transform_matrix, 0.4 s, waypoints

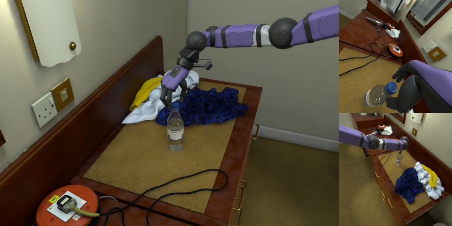R 577 -331 223, 0 -1 -100, 91 41 0, 44, tips 15 18 121, 24 77 123, 6 77 123, -9 32 78, -18 32 70. Base. Camera 798 565 823, -18 -80 -57, -97 24 -3
matrix: -0.411 0.912 0.002 0.577 0.911 0.411 -0.008 -0.331 -0.008 -0.001 -1.000 0.223; gripper: 0.044; thumb: 0.015 0.018 0.121; index: 0.024 0.077 0.123; middle: 0.006 0.077 0.123; ring: -0.009 0.032 0.078; little: -0.018 0.032 0.070
base: 0.000 0.000 0.000

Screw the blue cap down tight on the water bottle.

matrix: -0.386 0.922 0.001 0.573 0.922 0.386 -0.002 -0.329 -0.002 0.000 -1.000 0.223; gripper: 0.011; thumb: 0.015 0.032 0.122; index: 0.024 0.062 0.122; middle: 0.006 0.064 0.123; little: -0.018 0.032 0.071
base: 0.000 0.000 0.001
